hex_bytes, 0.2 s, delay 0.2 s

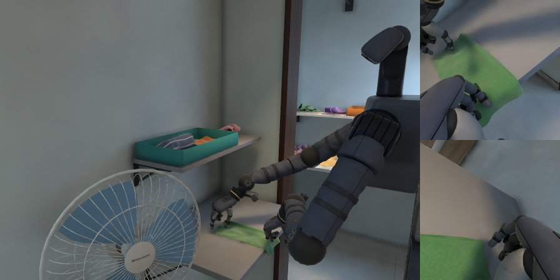R 38 638 1218, -19 98 0, -87 -17 -46, 34, tips 15 13 124, 15 81 126, 6 43 75, -10 40 66, -22 39 59. L 271 642 1098, 20 98 6, 71 -10 -69, 33, tips 15 -13 124, 15 -79 125, 7 -44 74, -10 -40 66, -22 -39 60. Base. Camera 1419, 0 21 98, 100 0 0

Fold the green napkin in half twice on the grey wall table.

8197B67187DB834899A477E87F47FD8008008008008008008008008008008008007FA81D78186F812830A0B7FF80E8008017FB800800800800800800800800800800800800800
